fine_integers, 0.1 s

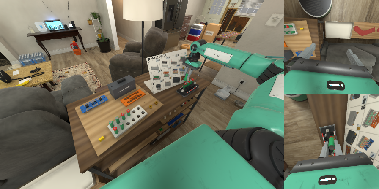R 526 -635 175, 0 1 -100, 99 14 0, 20. L 405 349 367, 0 0 -100, 0 100 0, 110. Base. Head -28 45. Camera 126 -39 598, 63 -33 -71, -46 -89 0
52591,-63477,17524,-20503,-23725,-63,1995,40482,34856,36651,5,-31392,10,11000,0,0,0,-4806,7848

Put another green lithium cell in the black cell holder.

52756,-64044,13125,-20544,-23771,-33,972,40476,34867,36656,5,-31401,16,11000,1,0,0,-4785,7847
